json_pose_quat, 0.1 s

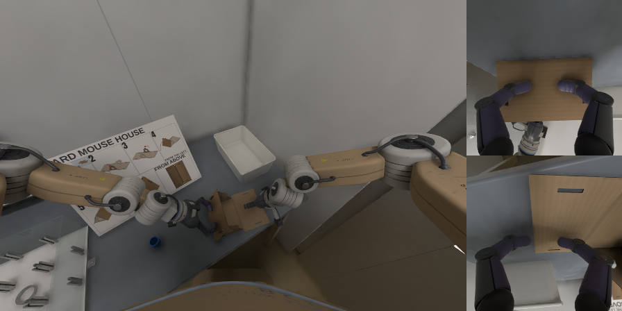R 391 -99 13, 33 20 -92, -33 94 8, 40, tips 0 -28 130, 0 28 130. L 328 70 34, 20 -58 -79, 95 32 0, 40, tips 0 28 130, 0 -28 130. Base. Camera 99 0 607, 69 -1 -73, -1 -100 0
{"right": {"position": [0.391, -0.099, 0.013], "rotation": [0.182, -0.156, 0.968, 0.072], "gripper": 0.040, "thumb": [0.000, -0.028, 0.130], "index": [0.000, 0.028, 0.130]}, "left": {"position": [0.328, 0.070, 0.034], "rotation": [0.267, 0.550, 0.768, -0.189], "gripper": 0.040, "thumb": [0.000, 0.028, 0.130], "index": [0.000, -0.028, 0.130]}, "base": [0.000, 0.000, 0.000]}

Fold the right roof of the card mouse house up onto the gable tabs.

{"right": {"position": [0.391, -0.099, 0.001]}, "left": {"position": [0.329, 0.068, 0.035], "rotation": [0.267, 0.549, 0.770, -0.189], "thumb": [0.000, 0.028, 0.131]}}
